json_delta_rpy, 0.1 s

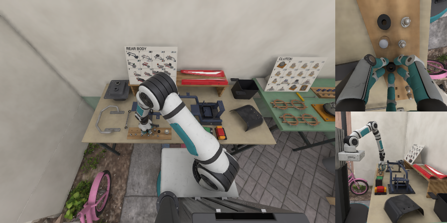R 394 360 26, 0 0 -100, -40 92 0, 32, tips 0 -23 146, 23 -7 147, 14 19 146, -14 20 146, -23 -7 146. Base. Head 0 57. Camera 12 190 906, 54 0 -84, 0 -100 0

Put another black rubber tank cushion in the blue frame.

{"arm": {"grip": 0.17, "thumb": {"thumb_x": 0.0, "thumb_y": -3.2, "thumb_z": 1.8}, "index": {"index_x": 6.1, "index_y": -2.6, "index_z": 2.8}, "middle": {"middle_x": 3.3, "middle_y": 4.1, "middle_z": 2.8}, "ring": {"ring_x": -2.4, "ring_y": 4.2, "ring_z": 2.8}, "little": {"little_x": -5.0, "little_y": -1.6, "little_z": 2.8}}}
